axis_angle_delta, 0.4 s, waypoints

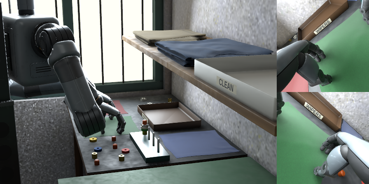R 349 -77 17, 0 0 -100, 94 -35 0, 51, tips 17 13 124, 27 80 124, 6 81 125, -16 82 121. L 411 100 17, 0 0 -100, -94 34 0, 52, tips 17 -13 124, 27 -81 125, 6 -81 124, -16 -81 121. Base. Camera -483 -1568 633, 53 81 -26, 84 -55 -1

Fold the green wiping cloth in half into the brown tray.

right position: 0.0 0.0 -0.4; rotation: -0.41 0.32 0.85 0.2; gripper: 3.2; thumb: 0.0 0.4 -0.1; index: 0.0 -0.6 0.0; middle: 0.0 -0.5 0.0; ring: 0.0 -0.7 0.0
left position: -0.1 0.0 -0.4; rotation: 0.14 0.99 0.07 0.7; gripper: 3.0; thumb: 0.0 -0.5 0.0; index: 0.0 0.6 0.0; middle: 0.0 0.5 0.0; ring: 0.0 0.7 0.0
base: 0.0 0.0 0.0
